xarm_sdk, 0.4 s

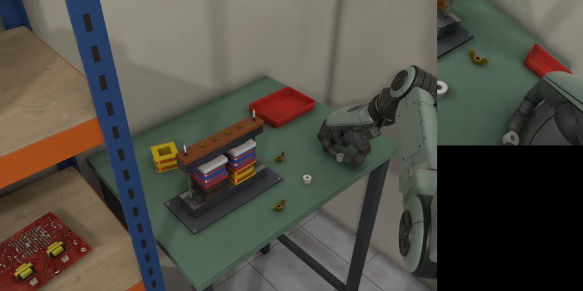R 570 -272 799, 0 0 -100, 98 19 0, 8, tips 22 37 128, 24 72 130, 8 54 75, -13 52 68. Base. Camera 2 288 1440, 72 -33 -61, -45 -89 -6
arm.set_servo_cartesian([569.6, -272.0, 799.0, 179.9, -0.1, 101.0])
arm.set_gripper_position(57)
arm.move_thumb(22.5, 36.5, 128.0)
arm.move_index(24.2, 72.1, 130.4)
arm.move_middle(8.4, 54.4, 75.3)
arm.move_ring(-13.4, 52.1, 67.5)
base.move(0.0, 0.0, 0.0)

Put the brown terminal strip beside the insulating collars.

arm.set_servo_cartesian([569.6, -271.8, 799.2, 179.9, -0.1, 101.0])
arm.set_gripper_position(132)
arm.move_thumb(22.4, 31.0, 128.9)
arm.move_index(22.9, 80.9, 130.4)
arm.move_middle(8.4, 54.0, 83.6)
arm.move_ring(-13.4, 50.5, 74.6)
base.move(0.1, 0.0, 0.0)
